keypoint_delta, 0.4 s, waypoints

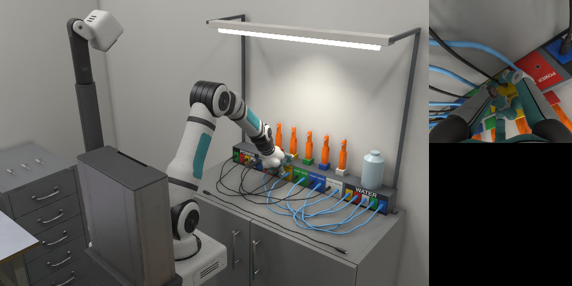R 242 831 1616, 35 85 39, 57 -53 63, 39, tips 0 28 100, 9 -8 145, 16 21 108, -16 22 108, -8 -8 144. Base. Camera 875, -1 39 92, 100 3 0

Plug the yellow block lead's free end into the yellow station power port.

R496504496499502498504496503t500500499i477509482m500500501r500500500l522507483 B500500500
